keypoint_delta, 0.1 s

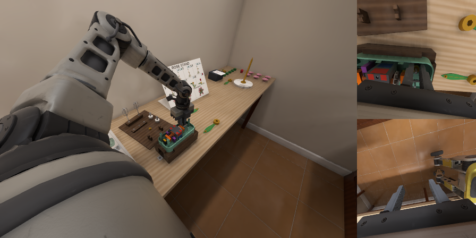R 346 204 -22, 0 100 0, -71 0 -71, 60. L 19 452 456, 0 100 0, 80 0 59, 14. Base. Head 45 42. Camera 549, 0 67 74, 100 0 0

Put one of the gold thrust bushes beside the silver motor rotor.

R500500500 L500501500508500506492500494 E499500
